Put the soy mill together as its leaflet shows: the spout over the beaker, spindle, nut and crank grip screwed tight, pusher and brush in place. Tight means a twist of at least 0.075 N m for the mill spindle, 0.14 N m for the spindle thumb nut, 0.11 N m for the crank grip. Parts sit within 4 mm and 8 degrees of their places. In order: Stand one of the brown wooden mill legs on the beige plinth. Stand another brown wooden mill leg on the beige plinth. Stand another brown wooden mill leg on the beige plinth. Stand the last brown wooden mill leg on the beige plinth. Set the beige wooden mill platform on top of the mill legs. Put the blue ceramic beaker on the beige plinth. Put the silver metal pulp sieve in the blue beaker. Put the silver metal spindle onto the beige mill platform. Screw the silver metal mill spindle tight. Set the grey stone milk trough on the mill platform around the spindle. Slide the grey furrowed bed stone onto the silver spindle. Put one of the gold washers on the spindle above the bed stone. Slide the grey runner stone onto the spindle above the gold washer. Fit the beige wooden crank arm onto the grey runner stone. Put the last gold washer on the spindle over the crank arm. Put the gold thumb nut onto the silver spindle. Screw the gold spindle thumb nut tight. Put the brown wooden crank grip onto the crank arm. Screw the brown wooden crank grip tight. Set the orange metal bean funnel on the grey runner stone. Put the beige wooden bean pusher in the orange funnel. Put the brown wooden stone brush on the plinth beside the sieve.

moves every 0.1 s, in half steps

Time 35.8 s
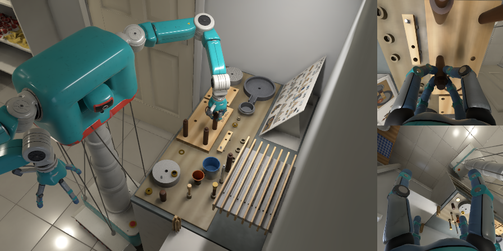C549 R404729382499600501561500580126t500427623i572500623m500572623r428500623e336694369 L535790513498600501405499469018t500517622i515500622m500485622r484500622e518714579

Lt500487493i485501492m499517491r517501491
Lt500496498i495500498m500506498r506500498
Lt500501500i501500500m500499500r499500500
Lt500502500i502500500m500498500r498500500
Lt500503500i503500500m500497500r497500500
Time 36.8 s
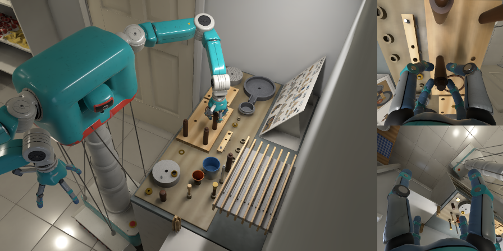C549 R404729382499600501561500580126t500427623i572500623m500572623r428500623e336694369 L535791513498600501405499469037t500525623i525500622m500475623r475500623e518714579

hold
hold
L497492501
L497476501
L500456500
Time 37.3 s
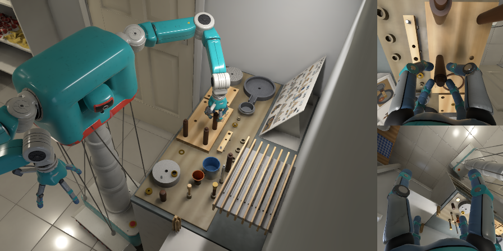C549 R404729382499600501561500580126t500427623i572500623m500572623r428500623e336694369 L535787513498600501405499469037t500525623i526500623m500475623r474500623e518713579

L502438497
L501432491
L504442469
L511458445e516492451
L518472420e521500425
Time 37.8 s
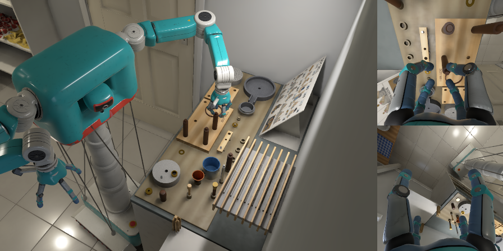C549 R404728382499600501561500579126t500427623i572500623m500572623r428500623e336694369 L537773504498600501405498469037t500525623i526500623m500475623r474500623e520708574

L520482402
L520492395499500497500
L521496394
L521498394
L523502395499502497500
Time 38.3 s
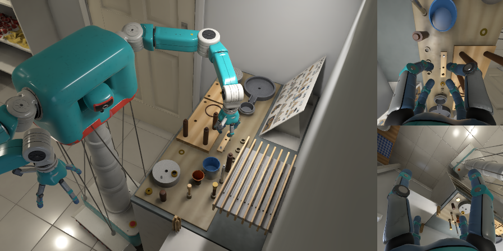C549 R404729382499600501561500579126t500427623i572500623m500572623r428500623e336694369 L544772475499600501405499469037t500525623i526500623m500475623r474500623e523712546

L521510401
L518516413
L511526440
L507530468498500496500
L504518491
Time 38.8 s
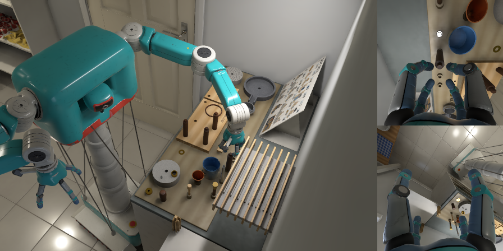C549 R404729382499600501561500580126t500427623i572500623m500572623r428500623e336694369 L547779457500600500405500470037t500525623i526500623m500475623r474500623e517716522

L501504498
hold
hold
L499512502499498502500
L498530503
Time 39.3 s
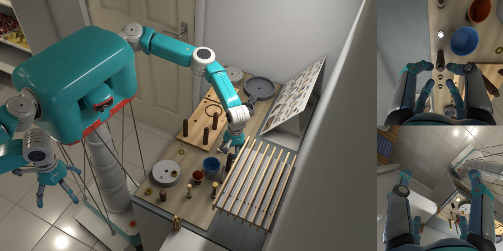C549 R404729382499600501561500580126t500427623i572500623m500572623r428500623e336694369 L548782457499600500405499469037t500525623i526500623m500475623r474500623e517718522

L496542502
L497546501t500497500i497500500m500504500r504500500
L498540499t500496500m500505500
L499530502i497500500r504500500
L499514502t500496500i496500500m500505500r504500500
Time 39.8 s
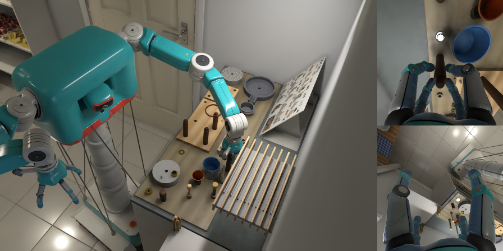C549 R404729382499600501561500580126t500427623i572500623m500572623r428500623e336694369 L547792457499600500405499469030t500522623i523500623m500479623r478500623e515724520

L499502502t500496500m500505500r504500500
Lt500496500i496500500m500505500r504500500
Lt500496500i496500500m500505500r505500500
Lt500496500m500505500r505500500
Lt500501500i496500500m500500499r505500500
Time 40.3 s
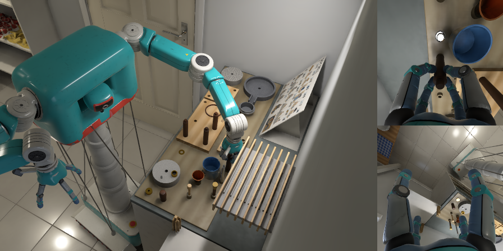C549 R404729382499600501561500580126t500427623i572500623m500572623r428500623e336694369 L547793457499600500405499469021t500517623i518500623m500483624r483500624e515724520

Li496500500m500500499r500500499
Lt500493497i492500497m500511495r509500496
L499494502t500486494i484500491m500520490r518500490
L499478502i484500491
L497454501
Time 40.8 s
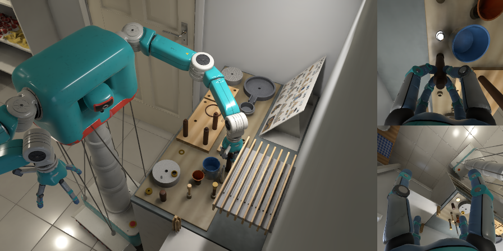C549 R404729382499600501561500580126t500427623i572500623m500572623r428500623e336694369 L547790457499600500405499469019t500517623i516500622m500485623r484500623e515723520

L491428503
L482412509
L468418519
L452432528
L433452539
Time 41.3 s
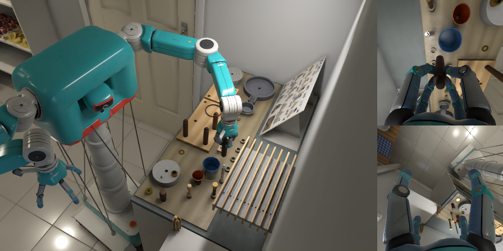C549 R404729382499600501561500580126t500427623i572500623m500572623r428500623e336694369 L539770462500600499405500469019t500517623i516500622m500485623r484500623e520712530

L417470548t500486493i483500490m500520489r519500489
L410488555t500485492i480500489m500522488r521500488
L411500561t500483491i478500487m500524486r523500486
L419506571
L431508581
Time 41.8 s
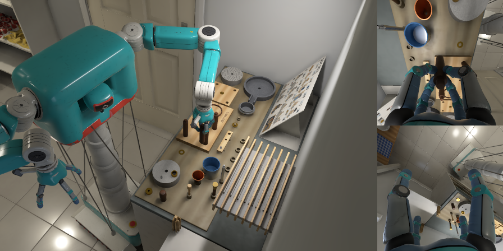C549 R404729382499600501561500580126t500427623i572500623m500572623r428500623e336694369 L516769479501600499405500469018t500517623i516500622m500485623r485500623e523709548

L447508590
L464508596
L481506603t500485492i482500490m500521488r520500489
L495506605t500484491i480500488m500523487r522500487
L503512606t500486493i483500491m501519490r518500490
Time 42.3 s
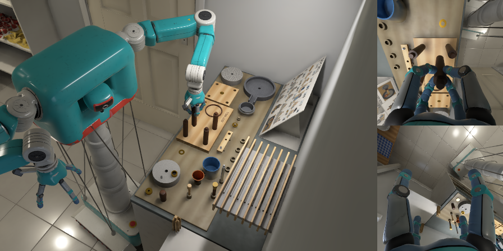C549 R404729382499600501561500580126t500427623i572500623m500572623r428500623e336694369 L510771506500600499405500469018t500517623i516500622m500485623r485500623e520707574

L507522601
L506536588m501520489
L505546571m501520489
L504548544
L501542520
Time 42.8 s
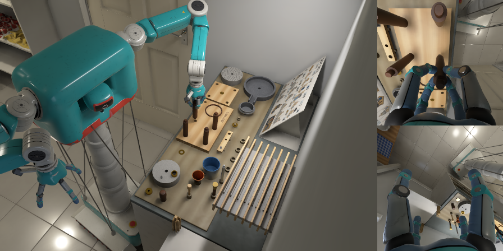C549 R404728382499600501561500580126t500427623i572500623m500572623r428500623e336694369 L511783525500600500405500469018t500517623i516500622m500485623r485500623e511705593

L501524506
L499506502
hold
hold
hold
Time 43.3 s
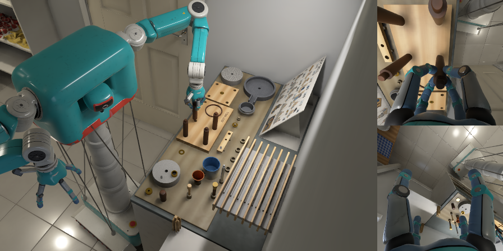C549 R404728382499600501561500580126t500427623i572500623m500572623r428500623e336694369 L511785525500600500405500469018t500517623i516500622m500485623r485500623e511706593

L503500499
L503502499499500502500
L502502501
L503502502
L502504501
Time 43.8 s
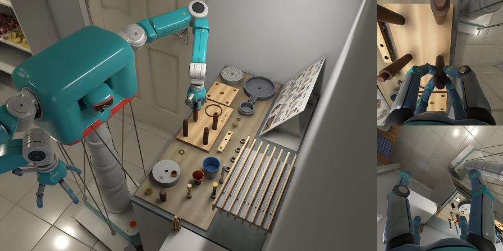C549 R404729382499600501561500580126t500427623i572500623m500572623r428500623e336694369 L512786525499600500405499469018t500517623i516500622m500485623r485500623e511707593

L500506500t500486492m501520489e503502492
L500508500m501520489r518501490e503500495
L500506500500500500500i484501491m501520488r518501490
L499508502i484501491m501520488r518501490
L497508501i484501491m501520488r518501490
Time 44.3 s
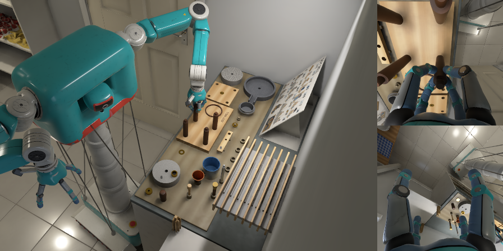C549 R404729382499600501561500580126t500427623i572500623m500572623r428500623e336693369 L512789525499600500405499469018t500517623i517500622m500485623r485500623e512707592

L497506501i483501491m502520489r518501490
L499506502i483501491m502520489r518501490
Li484501491m502520489r518501490
Li484501491m502520488r518501490
Lt500484491i481501490m502522487r520501488
Li481501490m502522487r520501488
Lt500488494i486501493m501517491r516501492
Lt500496498i495500498m501506497r505500498
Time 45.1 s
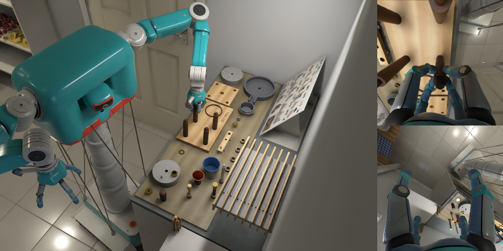C549 R404729382499600501561500580126t500427623i572500623m500572623r428500623e336693369 L512790525499600500405499469019t500517623i517500622m500485623r485500623e512708592

Lt500501500i501500500m500499500r499500500
Lt500502500i502500500m500498500r498500500
L500498500t500503500i503500500m500497500r497500500
Lt500504500i504500500m500496500r496500500
Lt500507500i507500500m500492500r492500500
Lt500505500i505500500
hold
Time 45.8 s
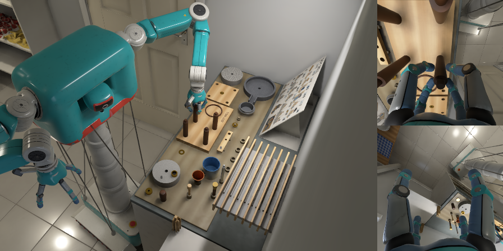C549 R404729382499600501561500580126t500427623i572500623m500572623r428500623e336693369 L512790525499600500405499469034t500525623i524500623m500477623r477500623e512708592

Lm500497500
hold
Li501500500
L499494502
L499478502
L499460502
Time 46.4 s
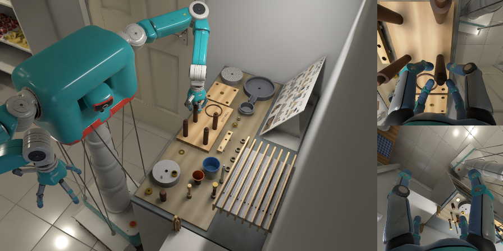C549 R404729382499600501561500580126t500427623i572500623m500572623r428500623e336693369 L512787525499600500405499469038t500525623i526500623m500474623r475500623e512707592

L499444502
L503438507t500505500i505500500m500495500r495500500
L514452522t500513500i513500500m500487500r487500500
L526474537t500521500i521500500m500479500r479500500
L541498557t500525500i526500500m500474500r474500500
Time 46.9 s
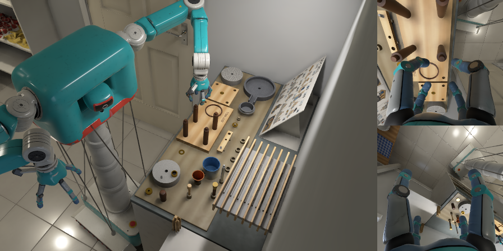C549 R404729382499600501561500580126t500427623i572500623m500572623r428500623e336693369 L517776531499600499405499469067t500541623i540500623m500460623r461500623e507699598

L552516573t500527500i528500500m500472500r472500500
L555528580t500527500i529500500m500471500r471500500
L555536580
L556538581m500489499
L556538581501500498500
